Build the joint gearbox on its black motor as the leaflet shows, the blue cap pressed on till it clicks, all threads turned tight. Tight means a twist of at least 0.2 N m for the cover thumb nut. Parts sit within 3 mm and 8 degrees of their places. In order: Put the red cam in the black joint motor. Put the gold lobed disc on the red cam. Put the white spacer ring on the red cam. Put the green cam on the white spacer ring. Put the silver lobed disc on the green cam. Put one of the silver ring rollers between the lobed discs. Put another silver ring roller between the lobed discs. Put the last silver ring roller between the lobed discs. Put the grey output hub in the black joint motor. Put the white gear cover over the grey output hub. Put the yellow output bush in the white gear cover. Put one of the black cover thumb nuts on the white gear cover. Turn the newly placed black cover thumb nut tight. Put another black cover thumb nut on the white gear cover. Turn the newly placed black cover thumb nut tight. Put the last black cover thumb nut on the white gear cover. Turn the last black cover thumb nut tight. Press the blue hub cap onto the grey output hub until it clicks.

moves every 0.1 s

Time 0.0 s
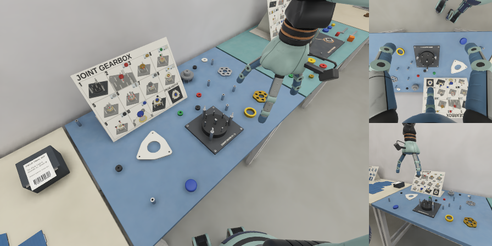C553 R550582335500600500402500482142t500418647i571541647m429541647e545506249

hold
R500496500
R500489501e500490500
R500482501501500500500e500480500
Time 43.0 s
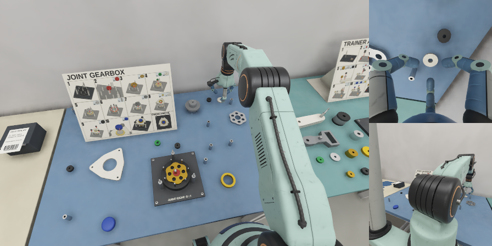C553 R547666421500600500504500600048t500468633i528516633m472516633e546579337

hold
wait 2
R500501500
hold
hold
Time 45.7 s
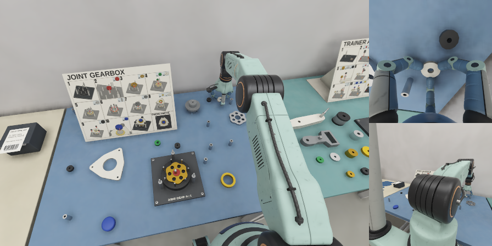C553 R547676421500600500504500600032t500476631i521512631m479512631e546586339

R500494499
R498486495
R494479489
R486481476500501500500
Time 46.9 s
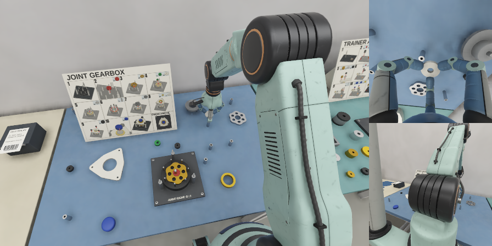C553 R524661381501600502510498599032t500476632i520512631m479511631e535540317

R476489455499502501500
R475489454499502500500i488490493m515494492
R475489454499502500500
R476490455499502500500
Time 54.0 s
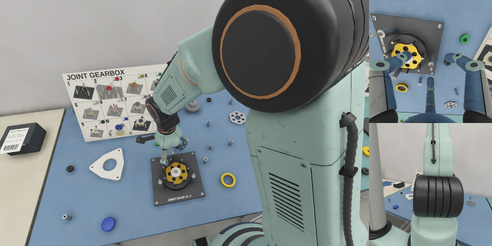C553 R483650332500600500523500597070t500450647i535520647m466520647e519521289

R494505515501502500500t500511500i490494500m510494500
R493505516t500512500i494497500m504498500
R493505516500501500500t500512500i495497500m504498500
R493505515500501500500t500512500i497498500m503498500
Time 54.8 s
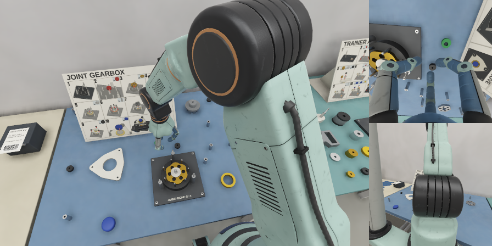C553 R476655345501600500527500596032t500472645i519511644m481511644e513529298

R489505513t500498501i504503502m496502502
R488505511t500499501i506504502m494503502
R487505509501501501500t500497502
R487506507
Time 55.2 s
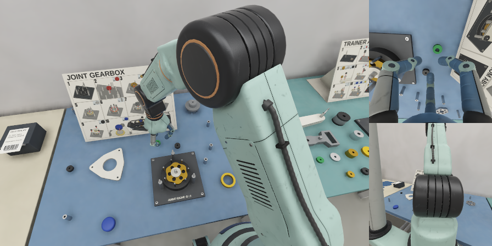C553 R471657350500600500529500596040t500471646i524514646m476513646e510534301

R488507506500501500500
R491509505
R493509504
R495510503
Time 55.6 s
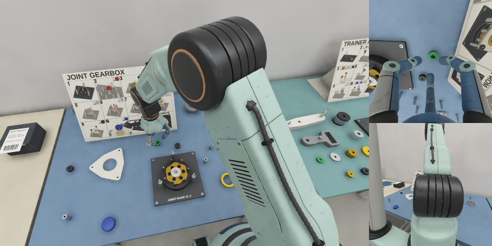C553 R467661352500600500530500595041t500471647i524514646m475514646e507538304

R497510502
R498510501
R499509501
R500506501
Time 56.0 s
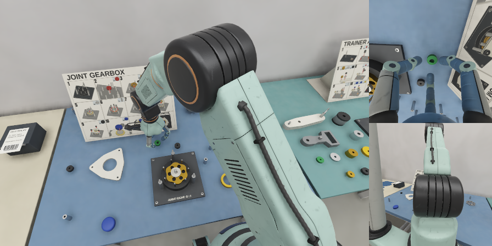C553 R466665353500600500530500595041t500471647i524514646m475514646e505541305

R500504500
hold
hold
hold
R501508502
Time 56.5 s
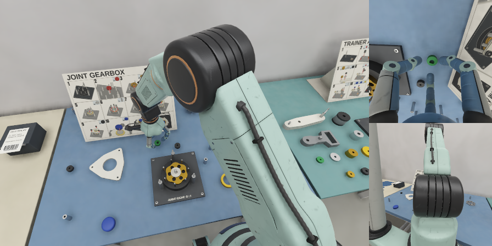C553 R466665353500600500530500595041t500471647i524514646m475514646e505541306

R501515504
R500516504
R500513501
R500508500
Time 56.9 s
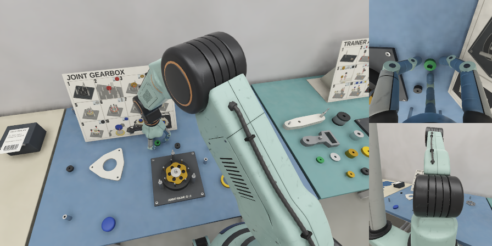C553 R466672354500600500530500595041t500471647i524514646m475514646e503545308

R500502500
hold
Rt500505500i497498500m504498500
hold
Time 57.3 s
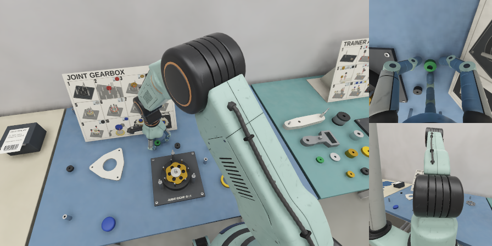C553 R466672354500600500530500596038t500473647i523514646m477513646e503546309

Rt500505500
Rt500505500i497498500m504498500
Rt500505500i497498500
Rt500505500m503498500
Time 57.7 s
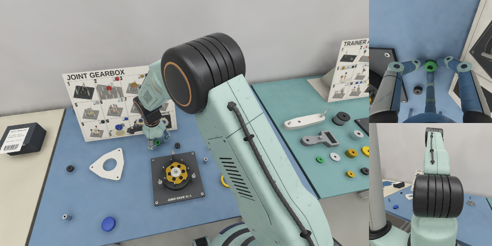C553 R466672354500600500530500596028t500479647i520511646m481511646e503546309

Rt500505500i497498500m504498500
Rt500505500i497498500
Rt500501500i497498500m501499500
Rt500503499i497498499m503498499
Rt500504497i495497497m505497497
Rt500504498
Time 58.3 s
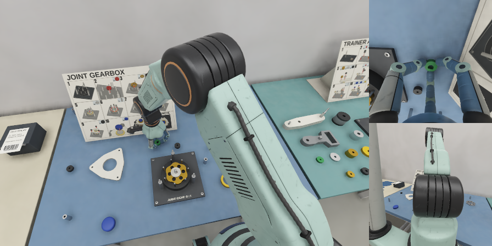C553 R466672354500600500530500596023t500482646i518510646m483510646e503546309

Rt500505498i495497498m506497498
hold
hold
R500492496
R499483490500499500500
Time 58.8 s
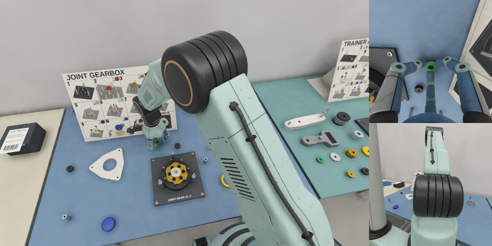C553 R466670353500600500530500596023t500482646i518510646m483510647e504544308

R498479476500497500500
R497479462500494500500
R499479455500493500500
R504479454500493500500
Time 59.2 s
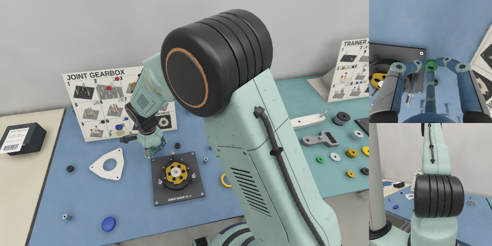C553 R466660337500600501521499598023t500482646i518510646m483510647e506534298

R513478458499493500500
R522477462499493499500
R532478469499493499500i494497498m505496498
R538480474499493500500
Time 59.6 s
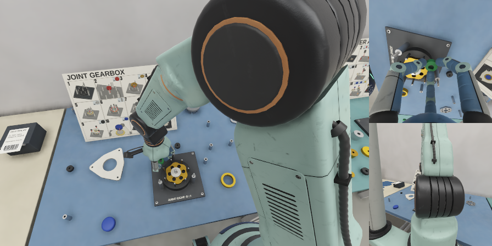C553 R476651321500600501511499599023t500482646i518510646m483510647e514522286

R538487479499494500500
R534495483499494499500
R520507490
R507515497
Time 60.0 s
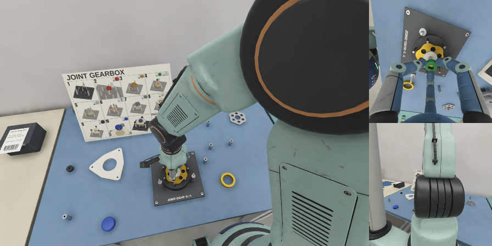C553 R488651315500600500504500600023t500482646i518510646m483510647e522516280

R501514500
R500506501
R500502500
hold
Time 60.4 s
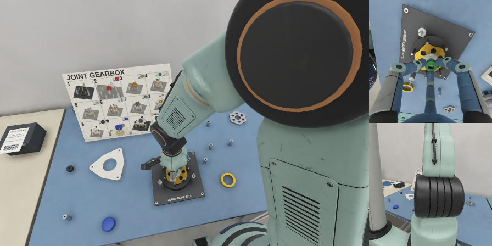C553 R488654315500600500504500600023t500482646i518510646m483510647e520518283

hold
hold
R500500500500499500500
R500501500500498500500
R500502500500498500500
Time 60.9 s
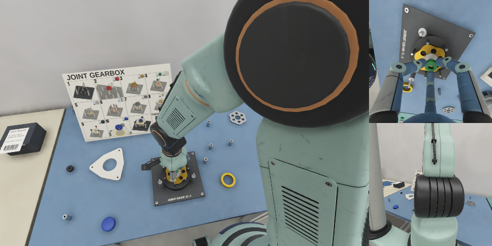C553 R488654315501600500502500600023t500482646i518510646m483510647e520518283

R500504500
R500505500
R500505500
R500505500
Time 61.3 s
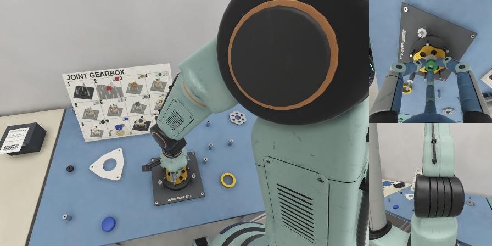C553 R488656315501600500502500600023t500482646i518511646m483510647e519519284

R500506500t500504499m507497497
R500506500
R500505500
R500504500
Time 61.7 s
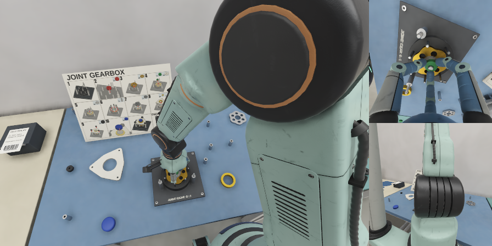C553 R488658315501600500502500600023t500482647i518510646m483510647e518520285

Rt500503499i496498498m505497498
Rt500501499i498499499m502499499
Rt500500499i499500500m500499500
Rt500498500i502501500m498501500
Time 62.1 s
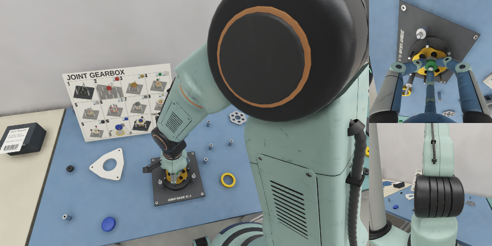C553 R488659315501600500502500600025t500481647i518511647m482510647e518520286

Rt500496500i504502500m497502500
Rt500496500i504502500m497502500
Rt500496500i502501500
hold
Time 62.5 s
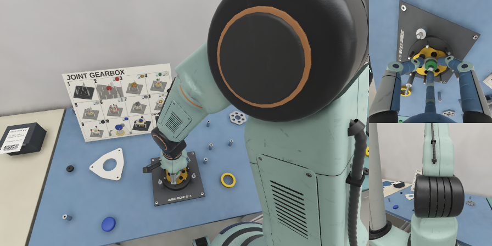C553 R488659315500600500502500600033t500476647i522513647m479512647e518520286

hold
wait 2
R500488500
R502476502t500494500i504502500m495503500
R511475511500498500500t500482500i515508500m485509500
